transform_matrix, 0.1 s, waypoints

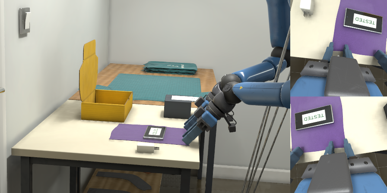R 356 -80 20, 65 0 -76, 0 -100 0, 34. L 355 81 19, 65 0 -76, 0 -100 0, 34. Base. Camera 336 1684 510, 10 -97 -21, -99 -12 4
right matrix: 0.762 -0.002 0.648 0.356 -0.002 -1.000 0.000 -0.080 0.648 -0.002 -0.762 0.020; gripper: 0.034
left matrix: 0.762 -0.001 0.648 0.355 -0.002 -1.000 0.001 0.081 0.648 -0.001 -0.762 0.019; gripper: 0.034
base: 0.000 0.000 0.000

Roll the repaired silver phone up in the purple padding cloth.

right matrix: 0.775 0.000 0.631 0.356 -0.002 -1.000 0.003 -0.078 0.631 -0.004 -0.775 0.017; gripper: 0.024
left matrix: 0.766 -0.001 0.643 0.355 -0.003 -1.000 0.001 0.080 0.643 -0.003 -0.766 0.017; gripper: 0.024
